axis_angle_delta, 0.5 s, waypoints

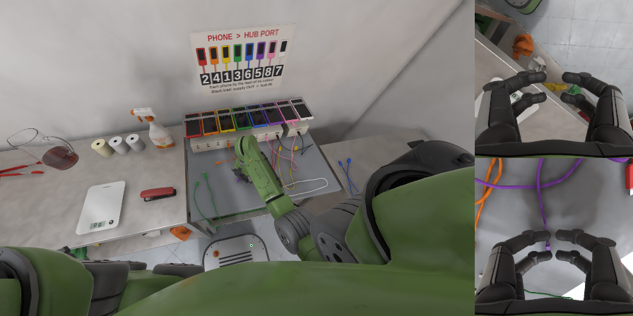R 426 -116 23, 0 0 -100, -77 -64 0, 5, tips 18 -11 131, 18 10 131, -18 10 131, -18 -11 131. L 176 555 103, 0 0 -100, -71 71 0, 21, tips 18 18 131, 18 -18 130, -18 -19 130, -18 19 131. Base. Camera 99 -13 744, 52 -11 -85, -20 -98 0

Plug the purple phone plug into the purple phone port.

right position: -0.1 0.8 -1.4; rotation: 0.04 0.02 1.00 2.4; gripper: 0.0; thumb: 0.0 0.6 -0.2; index: 0.0 -0.9 -0.3; middle: 0.0 -0.8 -0.3; ring: 0.0 0.8 -0.2
left position: 0.0 0.0 0.0; gripper: 2.0; thumb: 0.0 -0.1 -0.1; index: 0.0 0.0 0.0; middle: 0.0 0.0 0.0; ring: 0.0 0.0 0.0
base: 0.0 0.0 0.0
